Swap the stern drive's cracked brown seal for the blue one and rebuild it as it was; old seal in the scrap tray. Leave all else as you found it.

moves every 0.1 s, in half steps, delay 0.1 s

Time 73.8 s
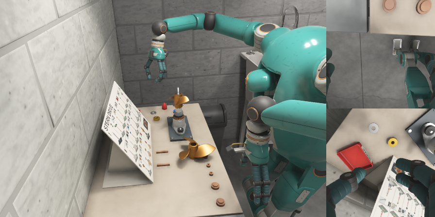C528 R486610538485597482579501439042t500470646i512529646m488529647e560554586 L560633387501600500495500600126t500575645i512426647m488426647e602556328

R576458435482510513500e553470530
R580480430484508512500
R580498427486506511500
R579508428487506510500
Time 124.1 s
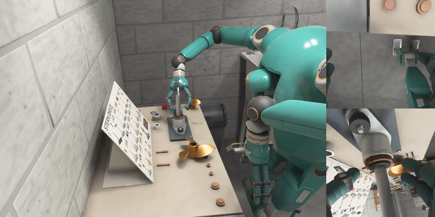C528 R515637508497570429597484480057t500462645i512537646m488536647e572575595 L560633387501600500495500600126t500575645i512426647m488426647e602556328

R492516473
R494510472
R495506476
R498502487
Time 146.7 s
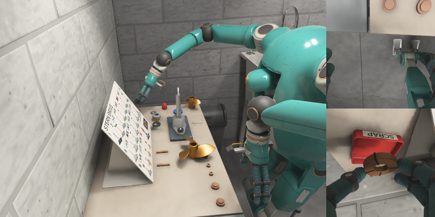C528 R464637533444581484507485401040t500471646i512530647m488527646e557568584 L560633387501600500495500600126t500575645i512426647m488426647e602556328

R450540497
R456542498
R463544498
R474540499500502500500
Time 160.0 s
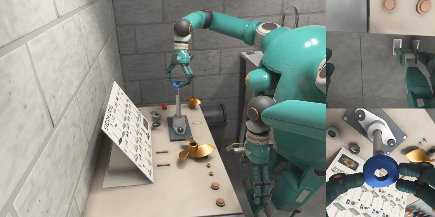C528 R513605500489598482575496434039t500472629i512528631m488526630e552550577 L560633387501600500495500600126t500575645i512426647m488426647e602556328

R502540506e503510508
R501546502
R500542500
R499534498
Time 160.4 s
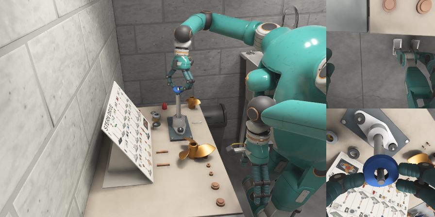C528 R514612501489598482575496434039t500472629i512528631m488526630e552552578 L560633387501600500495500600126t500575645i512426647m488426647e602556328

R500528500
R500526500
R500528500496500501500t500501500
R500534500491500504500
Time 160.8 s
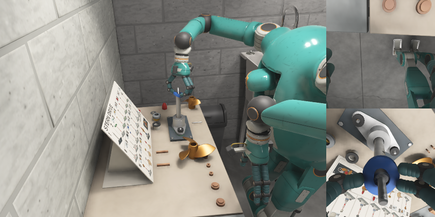C528 R513618501489598482575496434040t500471629i512528631m488527630e552555578 L560633387501600500495500600126t500575645i512426647m488426647e602556328

R502538503483500510500
R502538503475500514500
R502526503474502515500
R502522503480502513500
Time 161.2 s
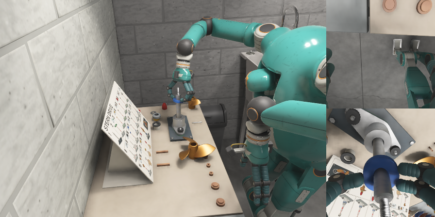C528 R513625500483594470575493434040t500471629i512528631m488527630e557560584 L560633387501600500495500600126t500575645i512426647m488426647e602556328

R501526502488500507500
R500532500
R500536500
R500540500
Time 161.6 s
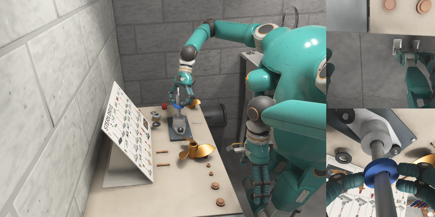C528 R514630500478589461575490435039t500471629i512528631m488527630e561564588 L560633387501600500495500600126t500575645i512426647m488426647e602556328

R502546499t500496500i500504500m500504500
R500546500i500504500e494518495
R499528498t500496500
Rt500499500
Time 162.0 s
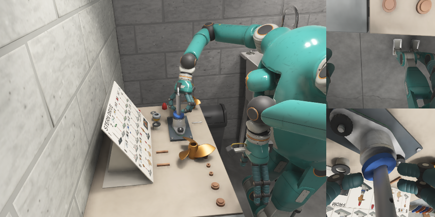C528 R514640500478589461575490435043t500469629i512529631m488529630e560568587 L560633387501600500495500600126t500575645i512426647m488426647e602556328

hold
R500500500t500498502i500503502m500503503
R500498500t500497503i500505504m500504504
R500492500m500504504
R500486500
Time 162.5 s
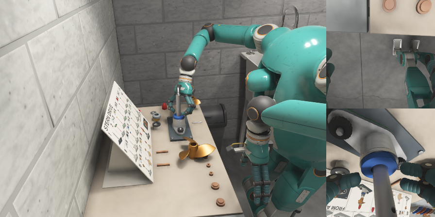C528 R514641500478589461575490435050t500466631i512533633m488533633e560569587 L560633387501600500495500600126t500575645i512426647m488426647e602556328

R500486500
R500486500
R501482502
R508476511t500500501
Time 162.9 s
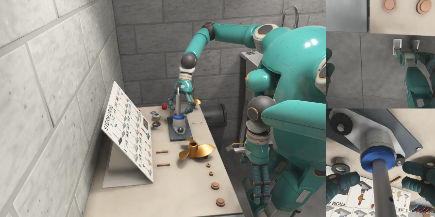C528 R514639500478589461575490435053t500465632i512535635m488535635e560567587 L560633387501600500495500600126t500575645i512426647m488426647e602556328

R521470524
R537472540t500499501
R547478552
R544486549
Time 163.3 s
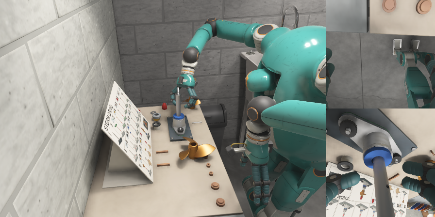C528 R518632505478589461575490435053t500465633i512535635m488535635e566562591 L560633387501600500495500600126t500575645i512426647m488426647e602556328

R533490538
R518496521
hold
R500500500
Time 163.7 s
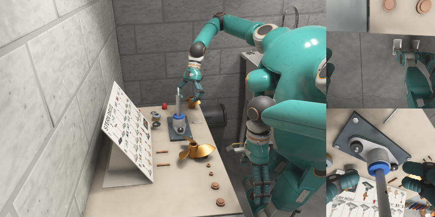C528 R525630513478589461575490435054t500464633i512535635m488535635e576557597 L560633387501600500495500600126t500575645i512426647m488426647e602556328

hold
hold
Rt500497503i500503503m500503503
Rt500487509i500513509m500513509
Rt500475512i500526512m500526512
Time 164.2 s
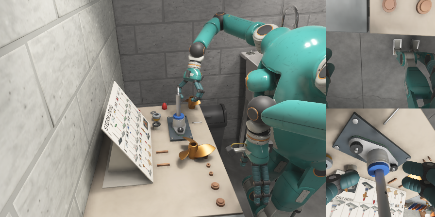C528 R525630513478589461575490435056t500463634i512536635m488536635e576557597 L560633387501600500495500600126t500575645i512426647m488426647e602556328

Rt500470510i500531509m500531509
Rt500478504i500525503m500525503
Rt500486500
Rt500493498
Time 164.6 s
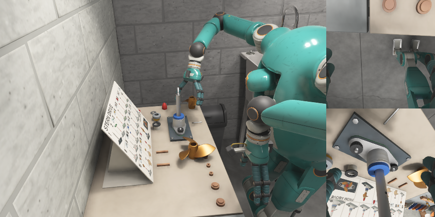C528 R525630513478589461575490435121t500432647i512569647m488569647e576557597 L560633387501600500495500600126t500575645i512426647m488426647e602556328

Rt500496499
Rt500500499i500498500m500498500
R493500510502500499500t500510500i500489500m500490500
R484502525505500496500t500512500i500488500m500488500
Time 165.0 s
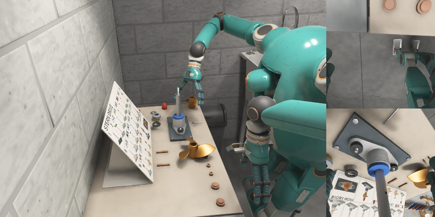C528 R525630513478589461575490435126t500425646i512574646m488574647e576557597 L560633387501600500495500600126t500575645i512426647m488426647e602556328

R472502539509500496500t500511500i500489500m500489500
R464502549511500494500t500508500i500489500m500489500
R458502547512500493500t500506500i500489500m500489500
R450502540514500492500t500505500i500489500m500489500
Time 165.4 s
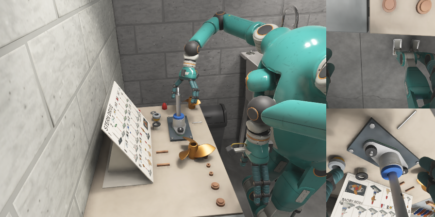C528 R520630521481592466575491434103t500439646i512559647m488559647e576556597 L560633387501600500495500600126t500575645i512426647m488426647e602556328

R442502523516500491500t500506500i500489500m500489500
R435502506517498492500t500507500i500489500m500489500e441510464
R434502489515498494500t500508500i500489500m500489500
R438502477514500492500t500508500i500488500m500489500
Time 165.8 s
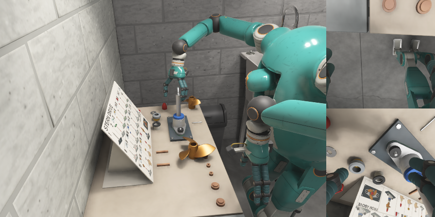C528 R508631527487596476575494434082t500447646i512545647m488546647e567559592 L560633387501600500495500600126t500575645i512426647m488426647e602556328

R445508466514502492500t500509500i500490500m500490500
R449512458515500494500t500509500i500495500m500495500
R457520452514500495500t500509500i500497500m500496500
R465526446512500493500t500510500
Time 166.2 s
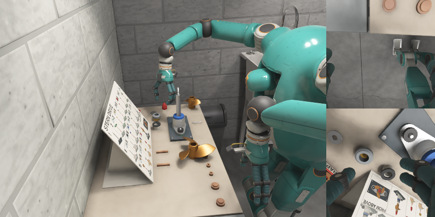C528 R496633520493599486575496434060t500457646i512534647m488534647e553562580 L560633387501600500495500600126t500575645i512426647m488426647e602556328

R475530446512500493500t500502499i500496499m500495499
R478532444512500493500t500501500i500499500m500499500
R482530449511500494500t500502500i500499500m500499500
R486524458509500496500t500507499i500497499m500497499
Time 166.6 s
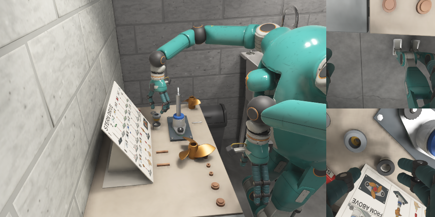C528 R490639509498600495575498434051t500463646i512531646m488531647e542567565 L560633387501600500495500600126t500575645i512426647m488426647e602556328

R491514474506500498500t500503500i500501500m500501500
Rt500501500i500501500
R500500500
Rm500501500
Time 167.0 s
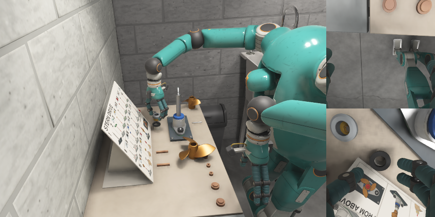C528 R488642503500600500575500434047t500467646i512531646m488531647e538569556 L560633387501600500495500600126t500575645i512426647m488426647e602556328

hold
hold
hold
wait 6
R498514501t500501500i500499500m500499500e498500497
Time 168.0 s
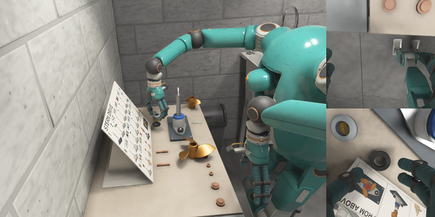C528 R488642503500600500575500434048t500467646i512532646m488532647e538569557 L560633387501600500495500600126t500575645i512426647m488426647e602556328

R496530501t500505499i500497500m500497500
R496542501t500502500i500498500m500498500
R496542501t500503500i500498500m500497500
R498538501t500499500i500500501m500499500
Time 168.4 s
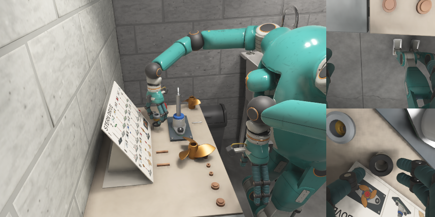C528 R487649503500600500575500434043t500470645i512530646m488530647e537571556 L560633387501600500495500600126t500575645i512426647m488426647e602556328

R500528500i500501500
R500516500m500501500
hold
hold
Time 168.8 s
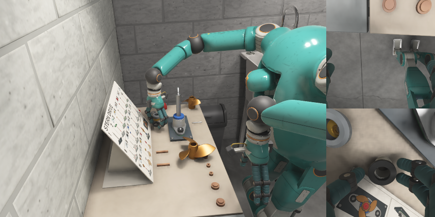C528 R487654503500600500575500434044t500469645i512530647m488530647e537574555 L560633387501600500495500600126t500575645i512426647m488426647e602556328

hold
Rt500505500i500495500m500495500
hold
Ri500495500m500495500
Rt500504500i500495500m500495500
Rt500502500i500499500m500498500
Rt500506498i500496499m500495498
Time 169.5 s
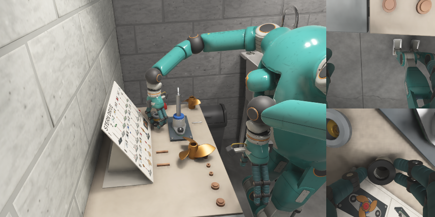C528 R487654503500600500575500434035t500473646i512525647m488525647e537575555 L560633387501600500495500600126t500575645i512426647m488426647e602556328

Rt500511497i500493498m500492498
Rt500512496m500491497
Rt500512497i500492498m500490498
hold
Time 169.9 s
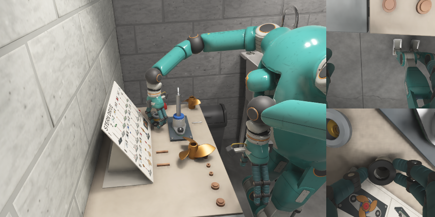C528 R487654503500600500575500434033t500475645i512524646m488525647e537575555 L560633387501600500495500600126t500575645i512426647m488426647e602556328

Rm500489497
hold
hold
R500490500
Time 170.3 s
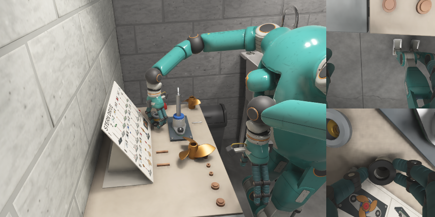C528 R487654503500600500575500434032t500475645i512524646m488525647e537575555 L560633387501600500495500600126t500575645i512426647m488426647e602556328

R500476500
R500460500
R500448500
R500428500
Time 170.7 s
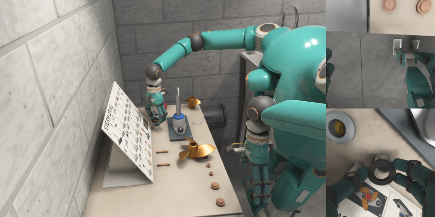C528 R487648503500600500575500434032t500475645i512524646m488525647e537572555 L560633387501600500495500600126t500575645i512426647m488426647e602556328

R501408502e503448510
R504398499e503442510
R509396498e504444509
R519398498e508448511
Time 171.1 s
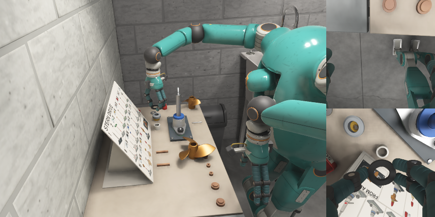C528 R487631504500600500575500434032t500475645i512524646m488525647e538562558 L560633387501600500495500600126t500575645i512426647m488426647e602556328

R528398497e512448513
R546412495e517454520
R565426494
R580450493
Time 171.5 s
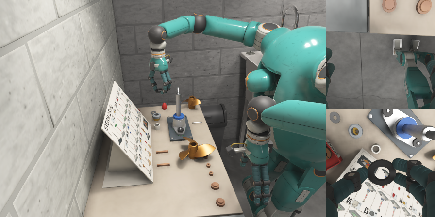C528 R495608503500600500575500434032t500475645i512524646m488525647e541552561 L560633387501600500495500600126t500575645i512426647m488426647e602556328

R587478492
R575498494
R554506495
R528506497
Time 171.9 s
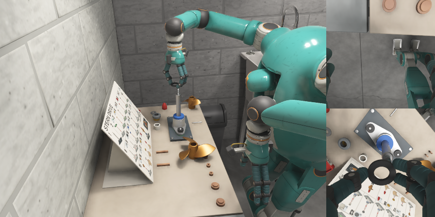C528 R512603502499600500575501434032t500475645i512524646m488525647e545547568 L560633387501600500495500600126t500575645i512426647m488426647e602556328

hold
hold
hold
R498518501
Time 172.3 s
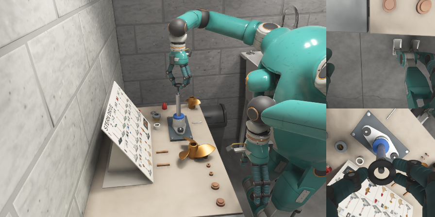C528 R514604501500600500575500434032t500475645i512524646m488525647e546547569 L560633387501600500495500600126t500575645i512426647m488426647e602556328

R498534501e500510503
R498542501e500512503
R498538501
R498534501
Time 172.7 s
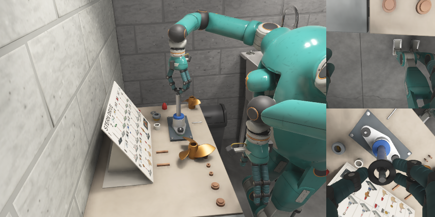C528 R513610502500600500575500434032t500475645i512524646m488525647e546549569 L560633387501600500495500600126t500575645i512426647m488426647e602556328

R500524500
R500516500
R500518500
R500524503
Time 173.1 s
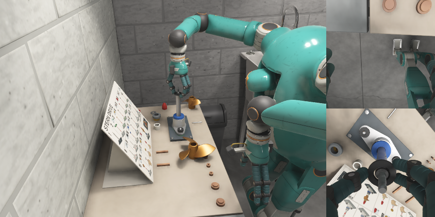C528 R513615501500600500575500434032t500475645i512524646m488525646e545552569 L560633387501600500495500600126t500575645i512426647m488426647e602556328

R500528503
R500528500t500511497i500492498m500494499
R502532499t500497501i500504502m500503502
R503524500t500494502m500505502
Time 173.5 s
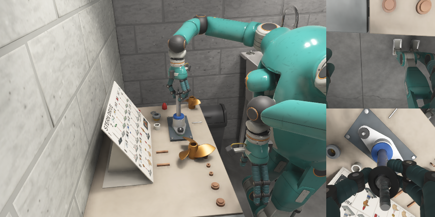C528 R513621502500600500575500434017t500483643i512516644m488518645e545554569 L560633387501600500495500600126t500575645i512426647m488426647e602556328

Rt500492503m500506502
Rt500497501m500502501
hold
R500500500t500495500i500506500m500505500
R500500500t500490500i500510500m500509500
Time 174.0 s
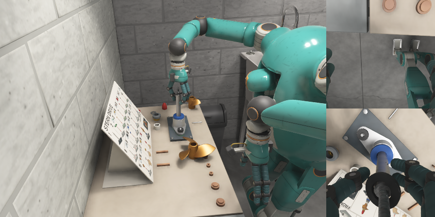C528 R514623502500600500575500434029t500477646i512522647m488523647e545556569 L560633387501600500495500600126t500575645i512426647m488426647e602556328

hold
hold
hold
hold
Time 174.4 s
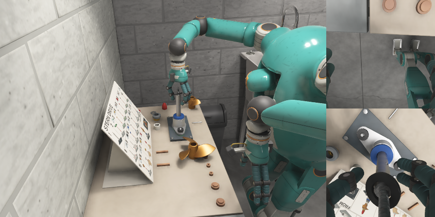C528 R514623502500600500575500434048t500467646i512531647m488531647e545556569 L560633387501600500495500600126t500575645i512426647m488426647e602556328

hold
R500498500
hold
R500498500
hold
R500498500
R500496500500498500500
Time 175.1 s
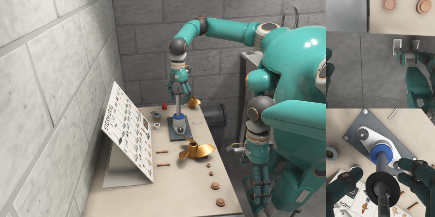C528 R514622502500600500575500434048t500467646i512532647m488532647e545556569 L560633387501600500495500600126t500575645i512426647m488426647e602556328

R500492500500490500500
R499486498500482500500
R499476498500474500500
R499468498500468500500
